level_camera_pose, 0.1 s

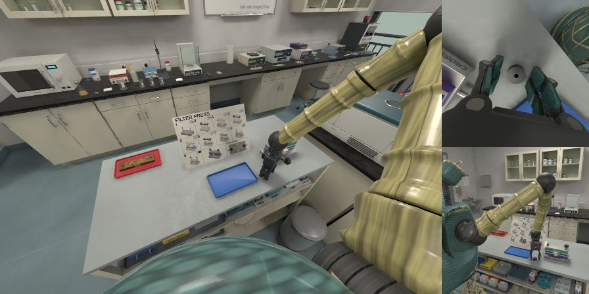R 254 664 486, 0 100 -1, -66 -1 -75, 56. Base. Head -14 44. Camera 687, 0 70 72, 100 0 0
R563666372500600499434499425056 B500500500 E500500

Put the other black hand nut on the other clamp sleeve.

R563667371500600500434499425056
